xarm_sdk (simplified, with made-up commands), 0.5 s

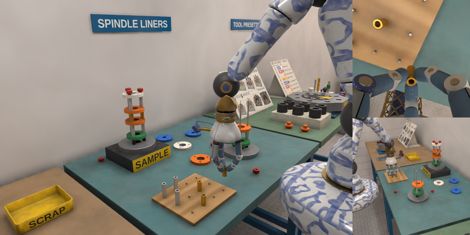R 364 165 905, 0 0 -100, -9 -100 0, 9, tips 0 -13 146, 12 6 147, -11 6 147. Base. Camera -78 755 1289, 71 -64 -29, -68 -73 -4
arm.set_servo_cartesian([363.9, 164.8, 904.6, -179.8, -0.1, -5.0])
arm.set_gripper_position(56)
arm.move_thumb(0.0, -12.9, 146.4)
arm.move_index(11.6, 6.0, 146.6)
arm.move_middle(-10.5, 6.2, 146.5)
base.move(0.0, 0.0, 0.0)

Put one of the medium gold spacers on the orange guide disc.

arm.set_servo_cartesian([411.3, 81.2, 975.7, -179.6, 0.2, 13.6])
arm.set_gripper_position(0)
arm.move_thumb(0.0, -8.7, 144.4)
arm.move_index(5.9, 3.0, 143.6)
arm.move_middle(-4.3, 2.7, 143.1)
base.move(0.0, -0.1, 0.0)
